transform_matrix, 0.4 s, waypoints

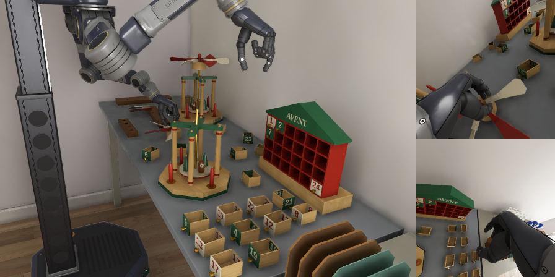R 404 -623 443, 0 0 -100, 86 -50 0, 22, tips 15 21 124, 15 73 126, 7 43 74, -10 40 66, -21 39 59. L 404 33 80, 3 -21 -98, -89 43 -12, 16, tips 15 -31 124, 23 -62 125, 6 -63 126, -10 -40 66, -22 -40 59. Base. Camera -63 -1313 568, 41 83 -37, 90 -43 4
right matrix: 0.502 0.865 -0.002 0.404 0.865 -0.502 0.000 -0.623 -0.001 -0.002 -1.000 0.443; gripper: 0.022; thumb: 0.015 0.021 0.124; index: 0.015 0.073 0.126; middle: 0.007 0.043 0.074; ring: -0.010 0.040 0.066; little: -0.021 0.039 0.059
left matrix: -0.449 -0.893 0.027 0.404 -0.876 0.434 -0.212 0.033 0.178 -0.119 -0.977 0.080; gripper: 0.016; thumb: 0.015 -0.031 0.124; index: 0.023 -0.062 0.125; middle: 0.006 -0.063 0.126; ring: -0.010 -0.040 0.066; little: -0.022 -0.040 0.059
base: 0.000 0.000 0.000

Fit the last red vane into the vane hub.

right index: 0.016 0.073 0.125; ring: -0.010 0.040 0.065
left matrix: -0.656 -0.754 -0.019 0.407 -0.743 0.650 -0.160 0.062 0.133 -0.091 -0.987 0.221; gripper: 0.017; thumb: 0.014 -0.031 0.124
